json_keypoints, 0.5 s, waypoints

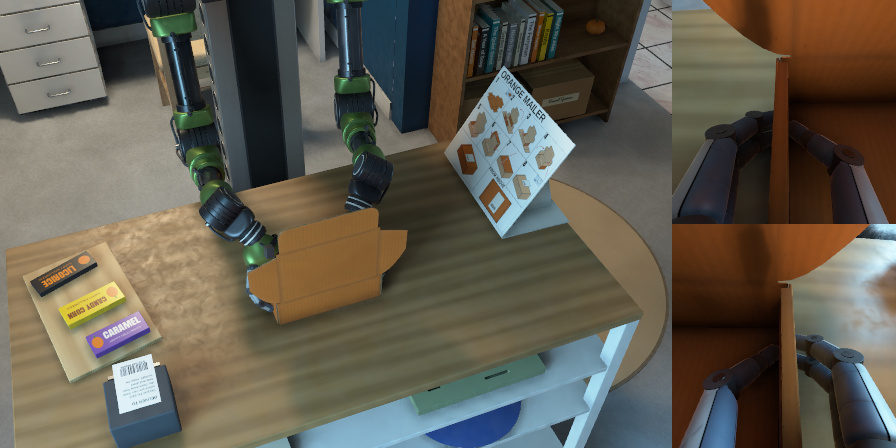R 702 -176 23, 73 -5 -69, 5 -99 13, 6, tips 0 -12 144, 12 12 145, -12 10 144. L 699 54 22, 71 5 -70, -4 -99 -11, 3, tips 0 11 143, 12 -11 145, -12 -9 144. Base. Camera 1705 -360 1241, -68 22 -70, 33 94 -2
{"right": {"points": [615.2, -169.3, 104.8, 701.6, -162.7, 20.8, 703.0, -188.8, 24.3], "thumb": [0.0, -12.2, 144.0], "index": [11.5, 12.1, 145.2], "middle": [-11.5, 10.4, 144.4]}, "left": {"points": [613.7, 48.3, 106.0, 698.7, 42.7, 20.6, 699.7, 65.9, 23.2], "thumb": [0.0, 10.6, 143.1], "index": [11.5, -11.0, 144.7], "middle": [-11.5, -8.8, 143.7]}, "base": [0.0, 0.0, 0.000]}

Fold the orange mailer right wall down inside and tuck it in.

{"right": {"points": [616.0, -169.6, 98.4, 702.4, -161.7, 14.2, 704.0, -189.8, 18.0], "thumb": [0.0, -13.9, 143.5], "index": [11.5, 13.7, 145.1], "middle": [-11.5, 11.9, 144.2]}, "left": {"points": [612.9, 46.5, 98.5, 699.6, 41.2, 14.7, 700.4, 66.1, 17.8], "thumb": [0.0, 11.9, 143.1], "index": [11.5, -12.6, 144.7], "middle": [-11.5, -10.5, 144.2]}, "base": [-0.1, 0.0, 0.000]}
